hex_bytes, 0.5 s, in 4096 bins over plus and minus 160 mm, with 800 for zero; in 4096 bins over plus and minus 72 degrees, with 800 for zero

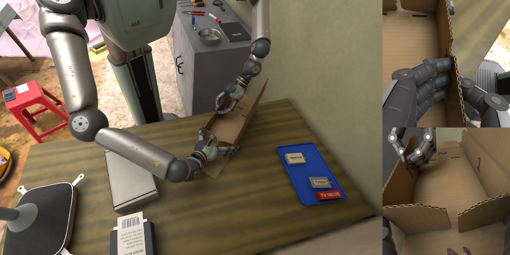R 130 637 382, 56 35 75, 80 0 -60, 126, tips 0 -82 141, 23 92 137, 0 90 138, -23 88 140. L 153 630 531, -53 72 -45, -73 -13 67, 0, tips 0 13 144, 23 -2 144, 0 -3 145, -23 -4 144. Base. Camera 674, 2 82 57, 100 -2 0

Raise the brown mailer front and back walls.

8097FE8038008008000008007E47EF8008157E98008297E18008257E98007F47FF800800800FFF800800800800800800800800800800800800800800800
